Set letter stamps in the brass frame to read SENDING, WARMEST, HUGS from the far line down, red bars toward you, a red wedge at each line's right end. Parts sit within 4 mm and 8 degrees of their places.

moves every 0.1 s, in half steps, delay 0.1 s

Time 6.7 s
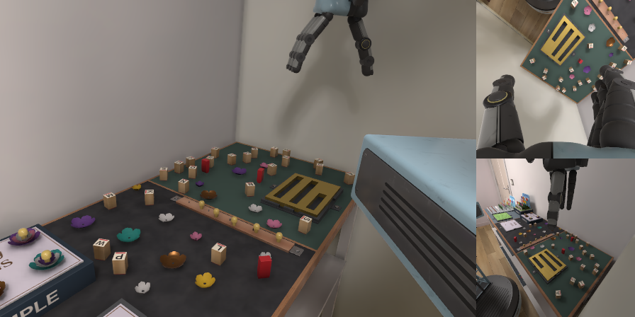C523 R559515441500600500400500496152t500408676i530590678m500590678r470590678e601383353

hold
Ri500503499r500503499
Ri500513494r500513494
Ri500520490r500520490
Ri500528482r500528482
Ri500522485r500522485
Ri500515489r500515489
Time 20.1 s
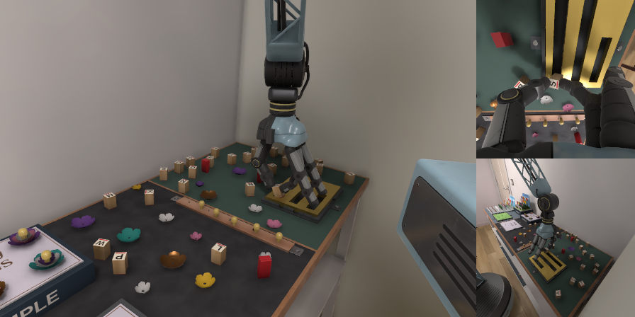C523 R533586421506600497584493446015t500478676i530601674m500516676r470601674e517432345

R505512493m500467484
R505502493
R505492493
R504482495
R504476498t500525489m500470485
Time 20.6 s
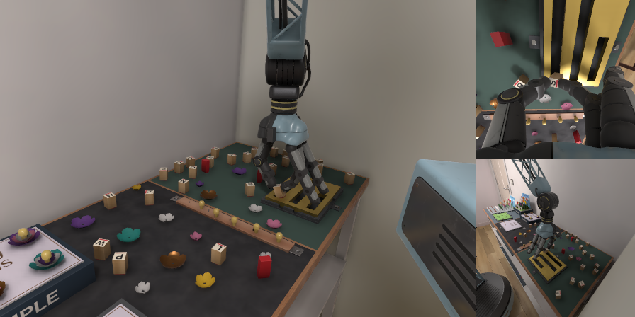C523 R534584420506600497584493446000t500485674i530601674m500503672r470601674e517431344

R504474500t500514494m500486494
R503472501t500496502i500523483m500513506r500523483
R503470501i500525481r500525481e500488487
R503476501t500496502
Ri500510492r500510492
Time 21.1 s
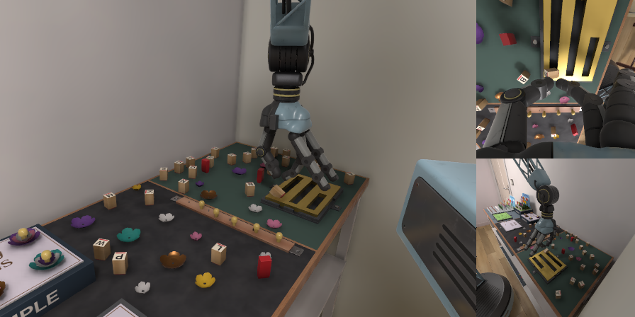C523 R534577420506600497584493446005t500484675i530619662m500513677r470619662e518427341

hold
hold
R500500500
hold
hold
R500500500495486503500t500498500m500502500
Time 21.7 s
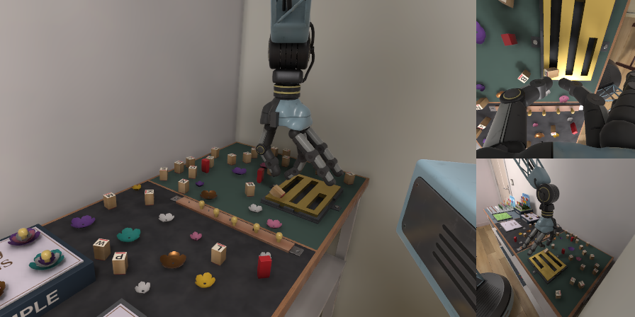C523 R534576420506600497584493446010t500482676i530625657m500516678r470625657e518426340

R499500503489472506500t500494500m500506500
R500500504488466506500t500491500m500509500
R497500504488464506500t500491500m500509500
R497500504488466506500
R497502504487466505500
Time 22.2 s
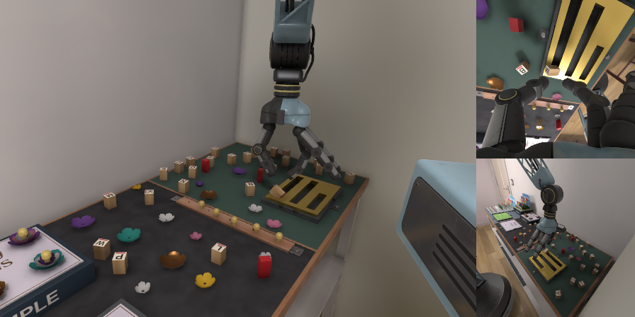C523 R534576420504599489595493471027t500474676i530625657m500524678r470625656e523426346

R499502503486466503500
R497502504488466502500
R497502504488466502500
R497500504487464500500
R496500505484462499500
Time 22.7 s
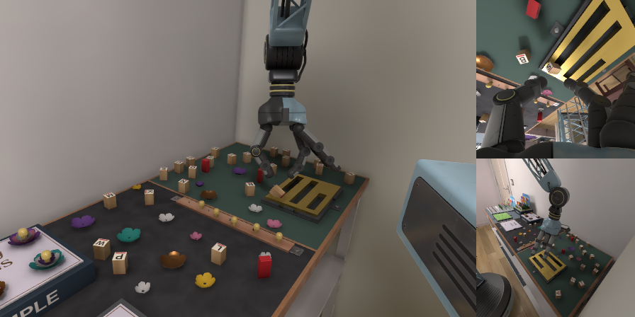C523 R533577421507597478600493503031t500472676i530625657m500526678r470625656e526429352

R495502503483462498500
R496504502485460497500
R495502503485458497500
R495502503485458492500e479534507
R495504503484456490500
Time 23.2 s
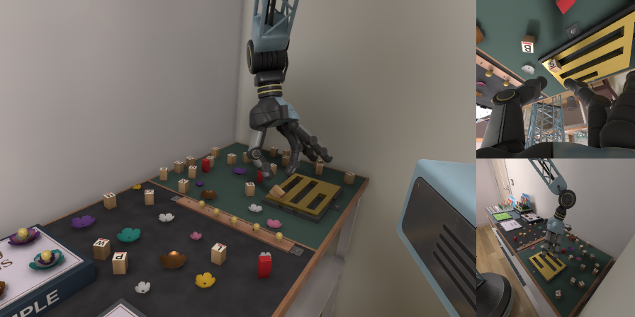C523 R532577422520593469591494541031t500472676i530625657m500526678r470625656e526435357

R494504501486454489500
R495504503486454489500
R494506501487456489500
R493508499489460488500
R496512500493468490500
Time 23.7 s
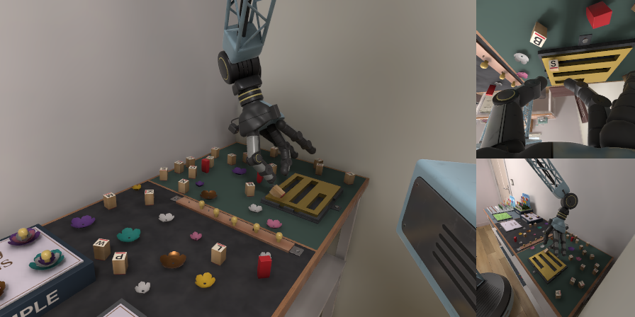C523 R531578423542586470566494575031t500472676i530625657m500526678r470625656e519443356

R498518501495480494500
R498514501498490496500
hold
hold
hold
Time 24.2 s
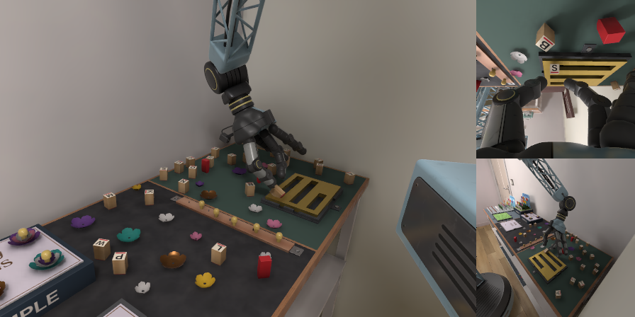C523 R530581423550583474555494584031t500472676i530625657m500526678r470625656e515448355

R501508502
R498514501
R500520500
R500522500
R500522500
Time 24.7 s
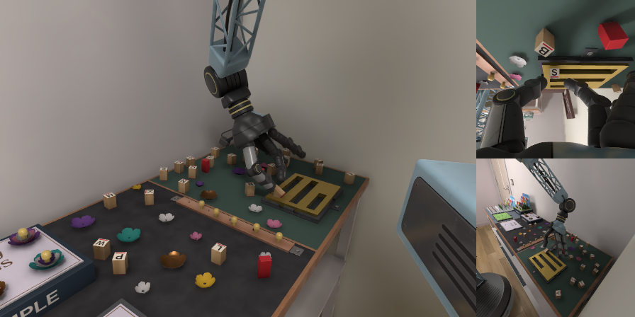C523 R530584423549583474555494583031t500472676i530625657m500526678r470625656e514450356

R500520500
R502514499
R502508499
hold
hold
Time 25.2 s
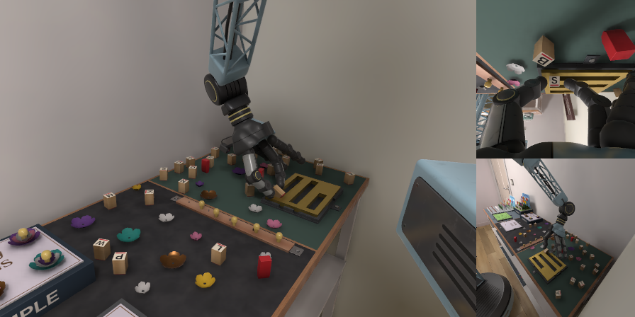C523 R531588423549583473555494583031t500472676i530625657m500526678r470625656e514453357

hold
R500500500t500503500m500497500
Rt500507500m500494500
Rt500510500m500491500
Rt500505500m500496500
Rt500499500m500496500
Rt500504498i500499501m500497499r500499501
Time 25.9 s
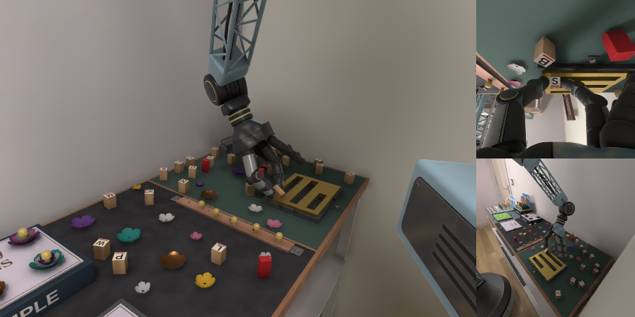C523 R530588423549583473555494583020t500476677i530625657m500519678r470625656e514453357

Rt500514495i500495504m500483493r500495505
Rt500524490i500493506m500470485r500493506
Rt500530486i500493506m500463479r500493506
Ri500492506m500466481r500492506
Ri500492506m500468482r500492506
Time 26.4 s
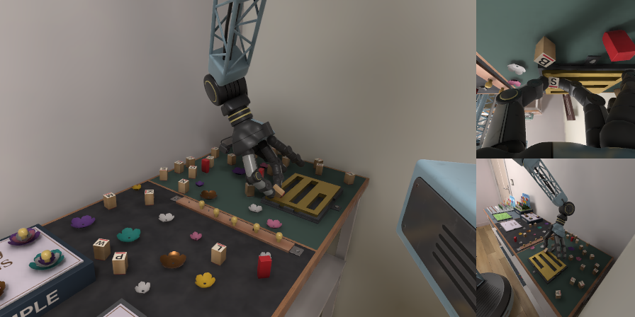C523 R530588423549583473555494583014t500476676i530619661m500513675r470619662e514453357

Rt500529487i500492506m500469483r500492506
Ri500492505m500469484r500492505
Ri500492505m500470484r500492505
Ri500492505r500492505
R501496502t500528487i500492505r500492505
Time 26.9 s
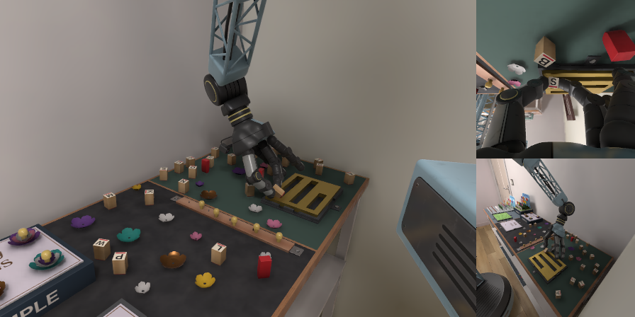C523 R530588423549583473555494583014t500476676i530607670m500513675r470607670e514453357

R502492504i500492504m500470485
R502484504
R502476504
R501478502502500504500t500525489i500496501m500468483
R502486499506498511500t500523490i500497501m500469483
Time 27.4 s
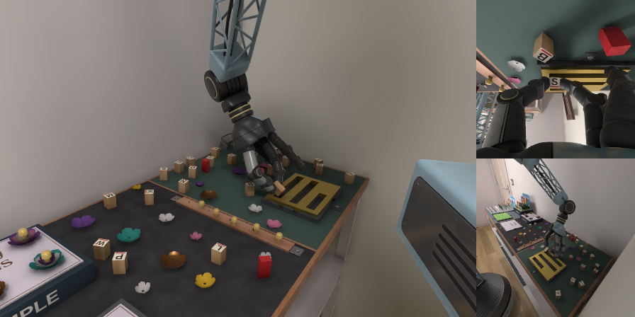C523 R530585423549583474555494583013t500479675i530597675m500515677r470600675e514451357

R505490497509496518500m500469484
R507490496514496522500t500522491m500470484
R507492496516496528500
R509492495519494533500
R511490494520494535500e558422490
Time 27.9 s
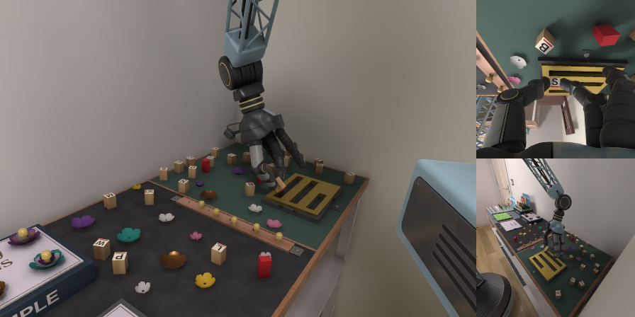C523 R531583423535592483553495585013t500479675i530594676m500516677r470600675e521437354

R511490494518496536500t500521491e568428496
R509494495518496536500m500471485e582434510
R509498495518496536500e593440519
R511498494517496534500e592452522
R509500495514496531500e592464525
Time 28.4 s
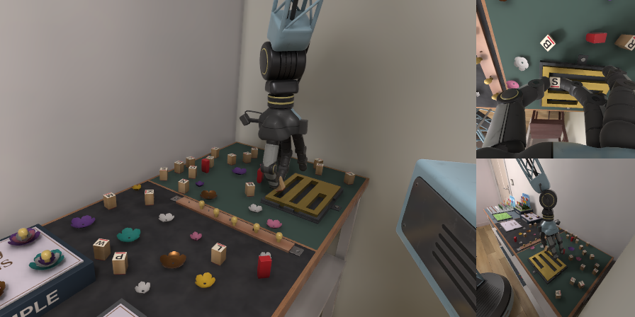C523 R533582422505600502550496586013t500479675i530594676m500516677r470600675e540418354

R507500496512496528500e594474530
R506500499509496522500e593482531
R506500499507498519500
R504502498507498519500e593494535
R504502498506498517500
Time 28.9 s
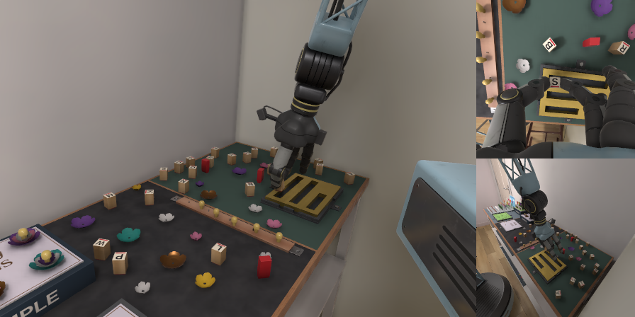C523 R534582421483598513548497588013t500479675i530594676m500516677r470600675e563412361

R504502498505498513500
hold
R500500500502500504500
Rt500520492
hold
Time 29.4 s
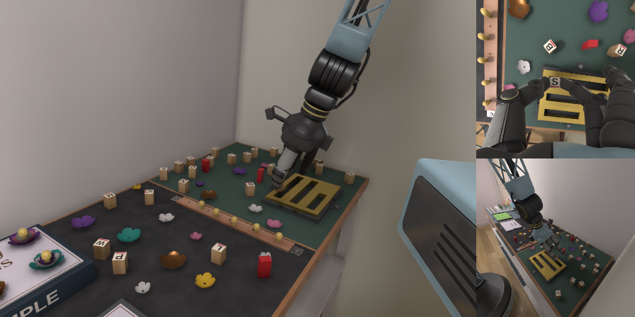C523 R534582421474595517547497588013t500479675i530594676m500516677r470600675e578412366

R502502499500504500500
R502506495505512497500
R503510494511518494500
R502512495
R499512498
